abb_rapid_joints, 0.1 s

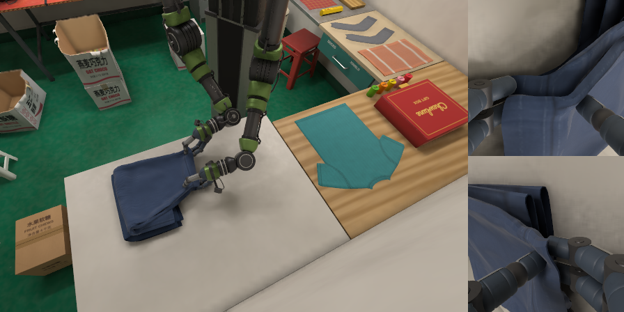R joints -72 15 42 -81 -99 -51, 391 60 52, 67 -32 -67, -55 41 -73, 0, tips 0 -8 142, 12 7 144, -12 7 144. L joints 17 -6 67 100 -61 67, 500 157 40, 47 -53 -71, 58 -43 70, 50, tips 0 34 146, 12 -33 147, -12 -33 147. Torso joints 758. Base. Camera 733 429 865, -46 -20 -87, -48 87 5
T_ROB_R: MoveAbsJ [-72.1,14.8,42.4,-81.0,-99.1,-50.6], vmax, fine, tool0;
T_ROB_R: g_MoveTo 0.0;
T_ROB_R: Set_thumb [0.0,-8.0,141.7];
T_ROB_R: Set_index [11.5,7.0,144.2];
T_ROB_R: Set_middle [-11.5,7.0,144.1];
T_ROB_L: MoveAbsJ [16.8,-5.6,67.5,100.1,-60.8,66.5], vmax, fine, tool0;
T_ROB_L: g_MoveTo 49.6;
T_ROB_L: Set_thumb [0.0,33.9,145.6];
T_ROB_L: Set_index [11.5,-32.9,146.8];
T_ROB_L: Set_middle [-11.5,-32.7,146.7];
Set_torso [758.5];
Set_base [0.0,0.0,0.0];

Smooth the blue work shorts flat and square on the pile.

T_ROB_R: Set_thumb [0.0,13.4,129.5];
T_ROB_R: Set_index [11.5,-11.0,135.2];
T_ROB_R: Set_middle [-11.5,-10.8,135.1];
T_ROB_L: MoveAbsJ [15.0,-4.6,66.5,101.2,-59.2,66.1], vmax, fine, tool0;
T_ROB_L: g_MoveTo 50.0;
T_ROB_L: Set_thumb [0.0,34.2,145.7];
T_ROB_L: Set_middle [-11.5,-32.9,146.7];
Set_base [0.1,-0.1,0.0];
